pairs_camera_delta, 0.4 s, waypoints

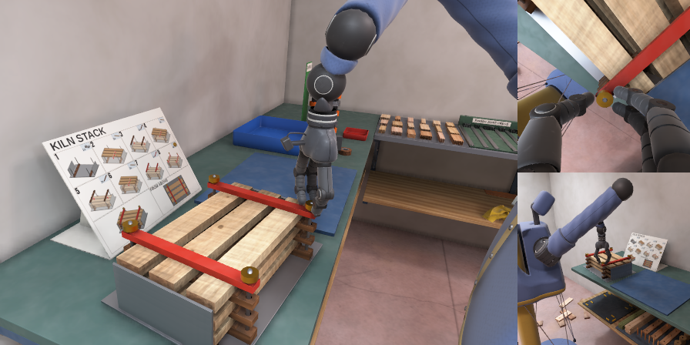R 122 65 788, -4 92 39, -23 -39 89, 31, tips 0 -28 177, 15 26 178, -15 26 178. Base. Camera 1372, 5 -92 -39

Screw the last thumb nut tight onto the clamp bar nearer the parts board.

position x=+2 y=-1 z=+1 rotation rx=+1.5 ry=-34.7 rz=-14.5 grip=-13 thumb thumb_x=+0 thumb_y=+6 thumb_z=+0 index index_x=+0 index_y=-5 index_z=+0 middle middle_x=+0 middle_y=-7 middle_z=+0 | base forward=+0 left=+0 turn_left=+0.0
